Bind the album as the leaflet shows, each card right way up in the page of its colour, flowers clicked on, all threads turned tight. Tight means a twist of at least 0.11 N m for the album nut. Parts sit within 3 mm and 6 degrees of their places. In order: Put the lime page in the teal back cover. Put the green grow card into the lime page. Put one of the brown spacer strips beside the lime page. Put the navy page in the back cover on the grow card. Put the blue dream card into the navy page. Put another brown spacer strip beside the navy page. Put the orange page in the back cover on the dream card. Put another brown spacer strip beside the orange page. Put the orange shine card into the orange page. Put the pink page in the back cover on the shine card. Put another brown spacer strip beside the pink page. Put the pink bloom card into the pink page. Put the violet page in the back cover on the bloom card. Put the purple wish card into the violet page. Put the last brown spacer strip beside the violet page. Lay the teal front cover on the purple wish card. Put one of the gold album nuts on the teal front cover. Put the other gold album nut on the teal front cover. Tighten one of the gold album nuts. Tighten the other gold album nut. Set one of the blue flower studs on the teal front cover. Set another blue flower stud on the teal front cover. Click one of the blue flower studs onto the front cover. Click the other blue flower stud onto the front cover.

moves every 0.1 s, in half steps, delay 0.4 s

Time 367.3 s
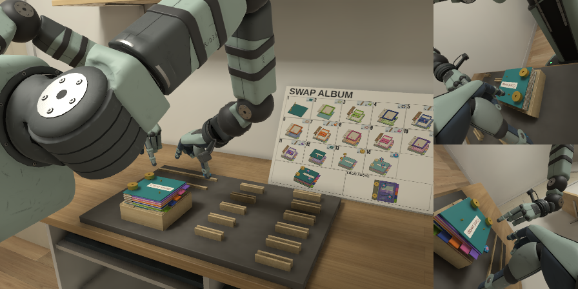C519 R484586456488594532423471557060t513490603i513588604m505537562r492534556e512491393 L454587472500600500449500586060t512511603i513414605m505463562r492466555e391502462

R505528563499500488500t500510490i500491488 L517526511500474498500i500508490
R505528565499500488500t501509494i501491492 L517530513500470500500t499498495i500509494
R505528565499500488500t501505498i501491497 L517530513500470500500t500500491i500503498
R505530565499500488500t500503499i500497499 L517530513500472500500t498499489i500503499
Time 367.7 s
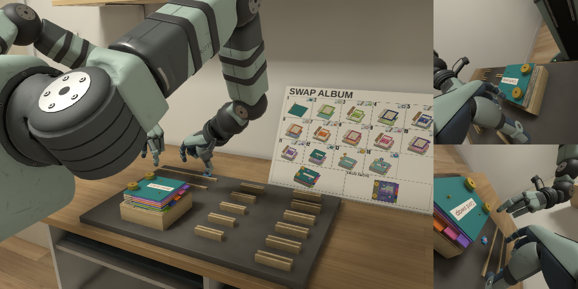C519 R486592468495595530421478557039t513505598i513576602m505537562r492534556e508496400 L456590473500600500441500581045t513502603i513426599m505463562r492466555e391504463

R507530563499500488500t500503500i500496500 L517530511500472500500t500495491i500502500
R507530561499500488500t500501500i500498499 L517530511502470500500t501492494
R505528561499500488500t500503500i500496499m500500498r500500498 L517530511502470500500t500499500i500503500
R504528556499500488500t501500500i500499500m500499500r499500500 L517528511500472500500t500496501i501506499m500500498r500500499
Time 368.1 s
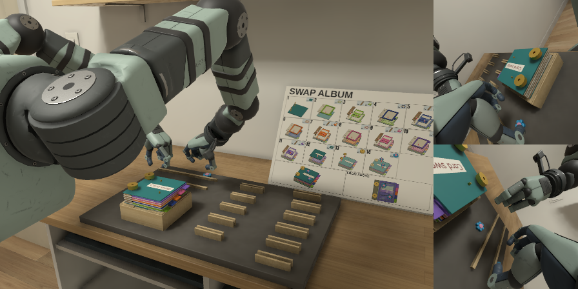C519 R487599483504596529419486557024t514514590i514565592m505537562r492534556e504505409 L460597476500600500425500566033t513494597i513434591m505463562r492466555e390509465

R506530551499500490500t500499500i500499500 L515528511500474500500t500497499i500499500m501500500r500500501
R505532537499500490500t500502500i500497500m500499500r500501500 L513530509500474500500i500498500m500500501e502536506
R500530520501500492500t499500500i500500501m500500501r500500501 L511528507500474498500m500500501r500500501e498532506
R499516508t500501500i500501500 L504524502500478498500t500499500e500524504
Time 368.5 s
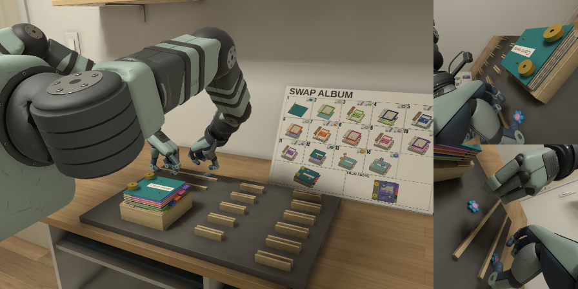C519 R489605497512596527418494557020t513516590i514561591m505537561r492534555e499518415 L464604479500600500412500548026t513489592i514438591m505463562r492466555e391515466

L500518498502484500500e504518502
Ri500501500 L500508498
L500502498500498500500
hold
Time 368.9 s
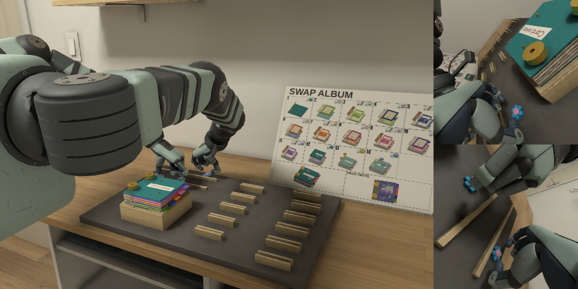C519 R490612505517595526418500557019t513517590i514560592m505536562r491534555e495533418 L467611482500600500405500530023t513485590i514437591m505463563r492466556e391521467

hold
hold
hold
L500496496
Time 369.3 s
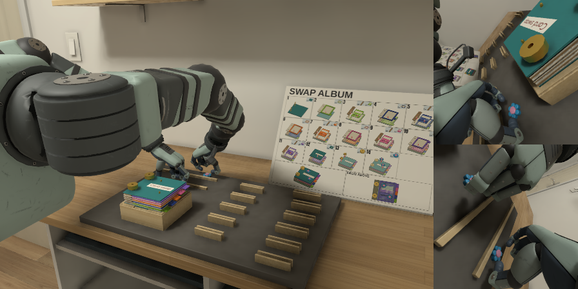C519 R490612505518595526418499557019t513517590i514562592m505536563r491534556e494535418 L467613482500600500403500525022t513485591i514437591m505463562r492466556e391522467

R500496494
hold
R498498496500500498500
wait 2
R496506498 L500510496
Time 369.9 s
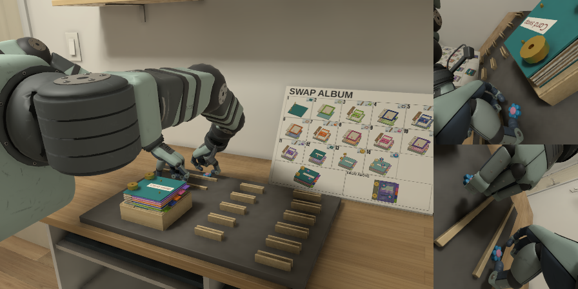C519 R490612505518595526418499557019t513517590i514562592m505536563r491534556e494534418 L467612482500600500403500525022t513485591i514437591m505463562r492466556e391522467

R494514498 L500520496502500500500
R496516498 L500520496
R498512496 L500514498
L500508498
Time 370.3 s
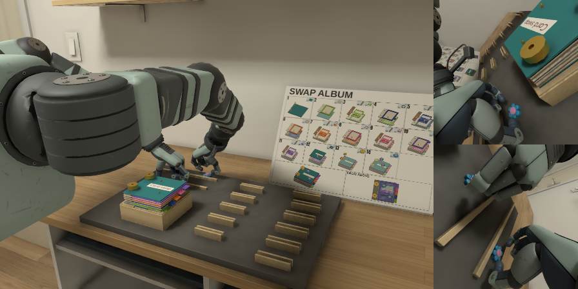C519 R490612505518595526418500557019t513517590i514562592m505536563r491534556e494534418 L467612482500600500403500525022t513485591i514437591m505463562r492466556e391522467

hold
hold
Rt500502500i500498500
Rt501505500i501495500
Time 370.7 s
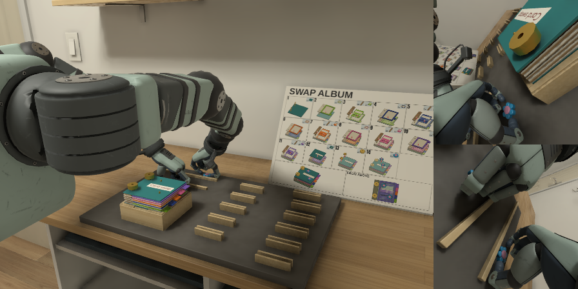C519 R489615505518595526418500557019t513517590i514562591m505536563r491534556e494538418 L467617481500600501403500525022t513485591i514437591m505463562r492466556e392525467

hold
Ri501495500
Rt500502500i500495500
hold
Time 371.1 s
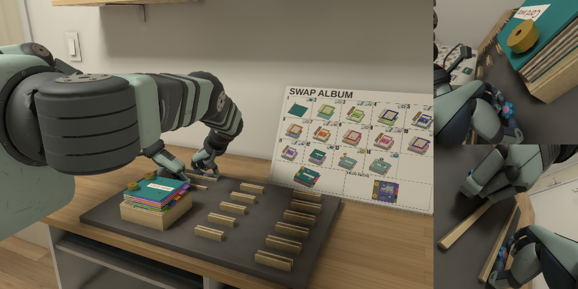C519 R489616505518595527418500557018t514518590i514561591m505536563r491534556e494538418 L467617481500600501403500525022t513485591i514437591m505463562r492466556e392525467

Rt500498500i500499500
Rt500501499i500498499m500500498r500500498
Ri500497499m500500497
Rt500503499i501495499r500500497
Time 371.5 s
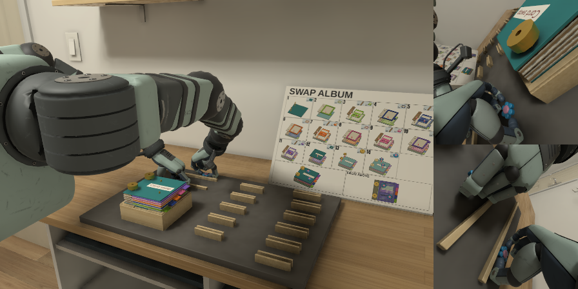C519 R489615505518595527418500557012t514522591i514557591m505536563r491534556e493538418 L467617481500600501403500525022t513485591i514437591m505463562r492466556e392525467

Rm500500497
Rt501503499m500500497r500500498 Lt501498500i500501501
Rt501504499r500500498 Lt501495500i500504501
Rm500500497r500500498 Li500505500
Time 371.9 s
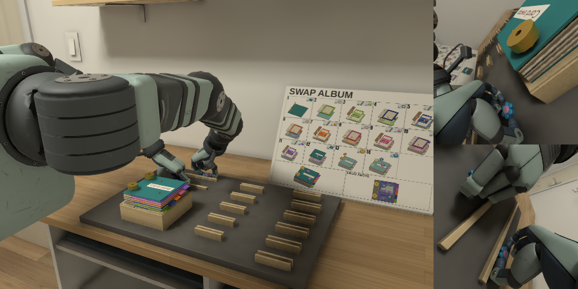C519 R489616505518595526418500557012t514522590i514556591m505536561r491534554e493538418 L467617481500600501403500525022t513485591i514437591m505463562r492466556e392525467

R500500496r500500498 Li500505500
Rm500500498r500500498 Lt500498500i501505500
Lt500498500i501505500
Lt500498500i500505500
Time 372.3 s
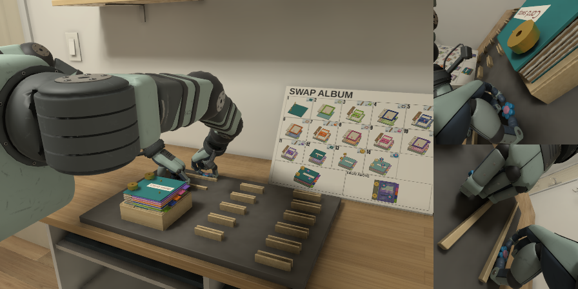C519 R489616505518595526418500557011t514522590i515556591m505536557r491534552e493538418 L467617481500600501403500525018t514482591i514439592m505463562r492466556e392525467

Ri500496499m500501499r500501499 Lt500497500i500505500
Lt500500499i500501499r500500499
R500500496 L498502498t500498498i500503498m500500498r500500498
Li501503498m500500497r500500497
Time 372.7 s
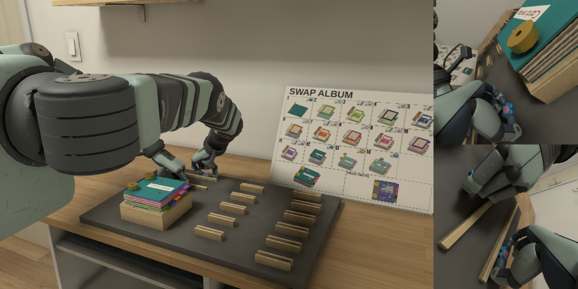C519 R489616505518595526418500557011t514522590i515556591m505536555r491534549e493538418 L467617481500600501403500525012t514479591i515444592m505463562r492466556e392525467

hold
Lt500499500i500503500m500500497r500500498
L500500498r500500498
Lm500500498r500499498
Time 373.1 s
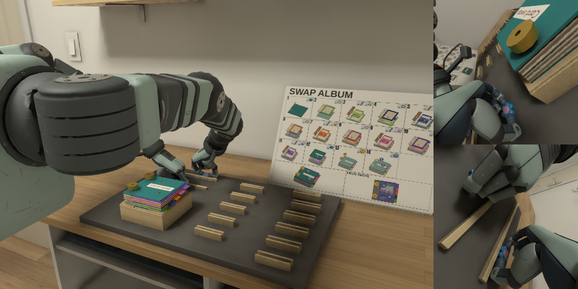C519 R489616505518595526418500557011t514522590i514556591m505537554r491535549e493538418 L467617481500600501403500525011t514478590i515446591m505463561r492466555e392525467

hold
hold
Lt500498499m500500499r500500499
Li501504499
Lt501497499m500500498r500499498
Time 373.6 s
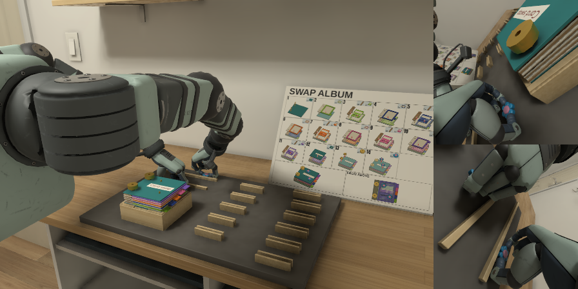C519 R489616505518595526418500557011t514522590i514556591m505537554r491535549e493538418 L467617481500600501403500525010t514478590i515446591m505463557r492465551e392525467

hold
Lm500499498
Lt500498499r500500499
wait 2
L500488498
R500498496 L496470498
R500486496 L483448493500502500500
R499470492 L463432487500504500500
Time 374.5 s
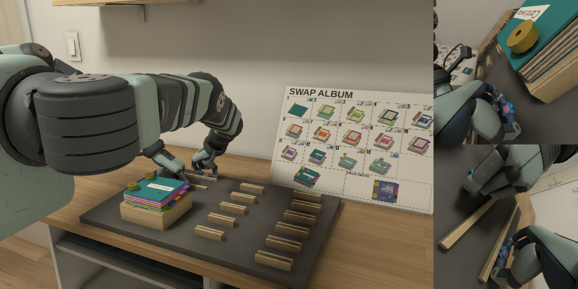C519 R489616505518595526418500557011t514522590i514556591m505537554r491535549e493538418 L467617481500600501403500525011t514477591i515446592m505462554r492465548e392525467

R488454475500502502500 L445426482500506500500
R480446452500506502500t500502499i500498500r500501500 L436428477500508500500
R473448432500508500500m500500501r500500501 L441440479500508500500
R468454415500510500500m500500502 L453454484498506502500
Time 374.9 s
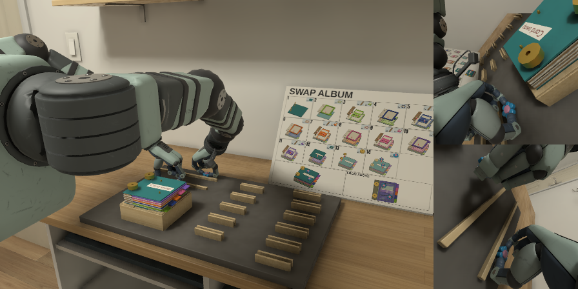C519 R489614505518595526418500557011t514522591i515555591m505537554r491535549e494537418 L465609481500600501403500526011t514477591i515446592m505462554r492465548e389520467

R467460407498512502500i500497499e474402478 L473472490498504502500
R467462405498512502500t501504499i501496499
R467462407498512502500t501504498 L500498498
R465462405498510502500i501495499m500500499r500501499
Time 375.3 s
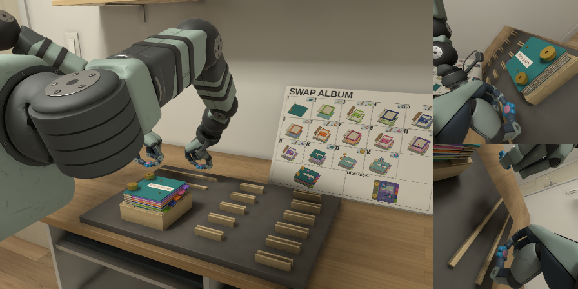C519 R485603494519595526421500561012t514522591i514556592m505537555r491535549e493515417 L452595477500600501405500531011t514477591i515446592m505462554r492465548e376506466

R465466403498510502500t500505498m500500498 L500498498
R465472403498512502500
R465488403498512502500
R465508403498512502500
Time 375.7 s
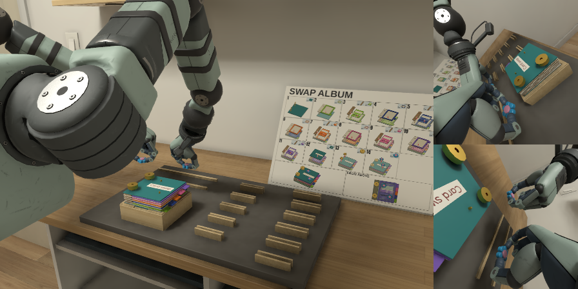C519 R478595474521595523427499568011t515522591i515555592m505537556r491535550e487493410 L449593476499600500405499532011t514477591i515446592m505462554r492465548e373504465

R472522420500510500500
R480530442500508500500
R491522467498506502500
R497508486
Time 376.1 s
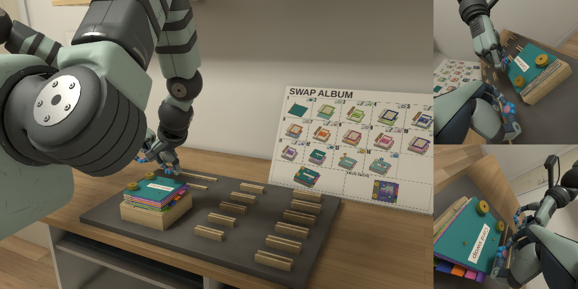C519 R470591453521595521433499575011t514522591i515555592m505537554r491536549e481481402 L449593476499600500405499532011t514477591i515446592m505462554r492465548e373503465

R500500496500500500500
hold
hold
hold
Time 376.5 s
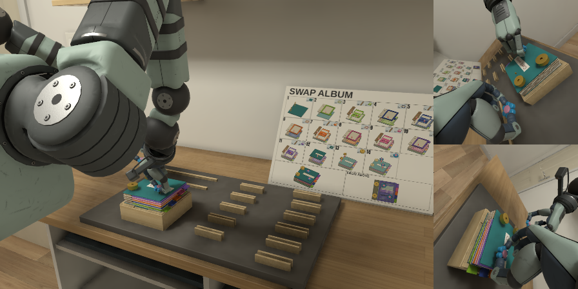C519 R467596442522596519438499578011t514522591i515555592m505537554r491536549e479482404 L449593476499600500405499532011t514477591i515446592m505462554r492465548e373504465

hold
R500500500
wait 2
R500500498
R500502500498500498500
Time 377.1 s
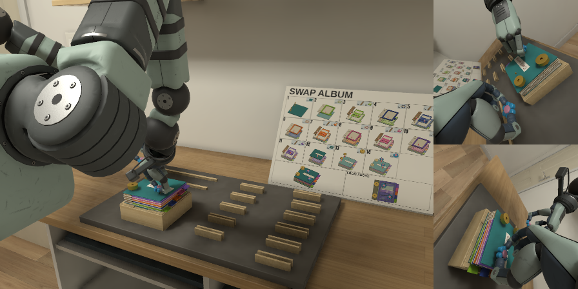C519 R467596442522596519438499578011t514522591i515555592m505537554r491536549e479482404 L449593476499600500405499532011t514477591i515446592m505462554r492465548e373504465

R500502500494500498500e498500498
R500502500492500497500e506498496
R500502500494502498500e508500499
R500504500
R500508498498500500500
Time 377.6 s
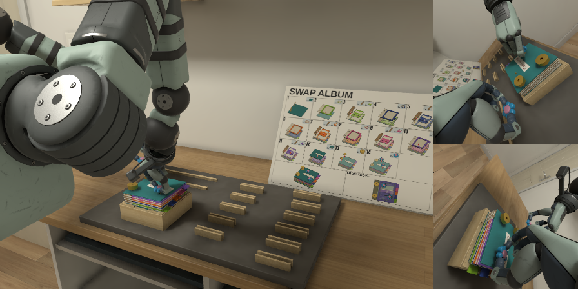C519 R467597443523596519438500578011t514522591i515555592m505537554r491536549e478482404 L449593476499600500405499532011t514477591i515446592m505462554r492465548e373504465

R500510498
R500510498t502504498i500497499
R500498498t502503499
Rm500500501
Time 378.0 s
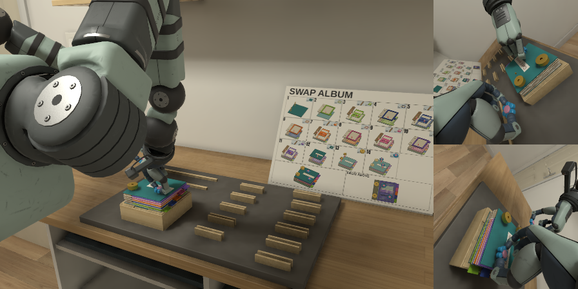C519 R467597443524596514438504579011t514522591i515555592m505537554r491536549e479482403 L449593476499600500405499532011t514477591i515446592m505462554r492465548e373504465

hold
hold
Rr500499501
hold
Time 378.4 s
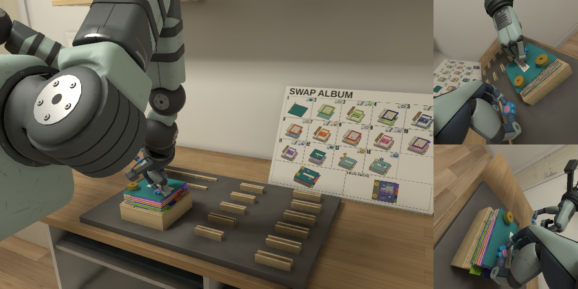C519 R467598443524596514438504578011t515522591i514555592m505537554r491536549e480483404 L449593476499600500405499532011t514477591i515446592m505462554r492465548e373504465

Rt500503499
Rt500501500i500499500r500501499
Rt500499500i500501500r500501499
hold
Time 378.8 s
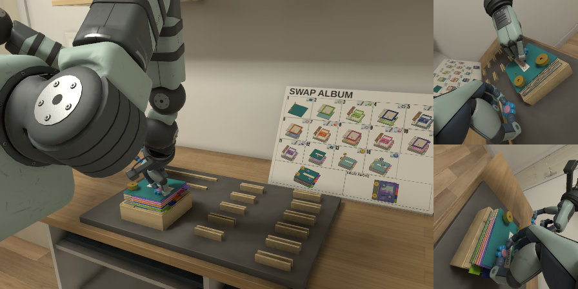C519 R467598443524596514438504578011t515522591i514555592m505537555r491535549e479483404 L449593476499600500405499532011t514477591i515446592m505462554r492465548e373504465

Rt500498500i500501500
Ri500502500
Rt499497500i499504500m500500502r500499502
Rt499497500i499505500m500499504r500499504
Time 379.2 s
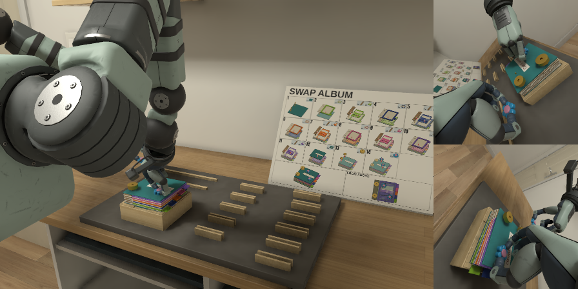C519 R467598443524596514438504578012t515522591i514555592m505537555r491536549e479483404 L449593476499600500405499532011t514477591i515446592m505462554r492465548e373504465

Rm500500505r500499505
Rt499499500m500500504r500499504
R500496496m500500503r500499503
R498486498500500502500
R498476500500498504500
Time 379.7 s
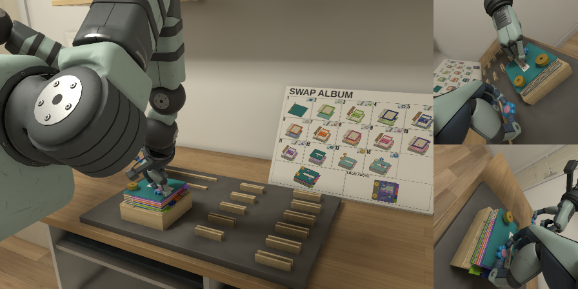C519 R467598443524596514438504578017t515519591i514559592m505537557r491535550e479483404 L449593476499600500405499532011t514477591i515446592m505462554r492465548e373504465

R494480504495496512500m500500501
R489492507489492517500
R489500511486490523500
R489500513486492523500
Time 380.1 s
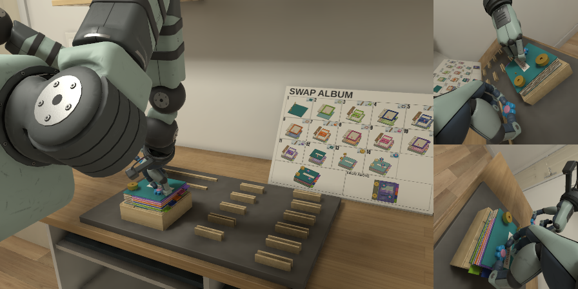C519 R467597443524596514438504578018t514518591i514561592m505537562r491534555e480482403 L449593476499600500405499532011t514477591i515446592m505462554r492465548e373504465

R491502507488492519500
R494504502491494515500
R498502500
hold
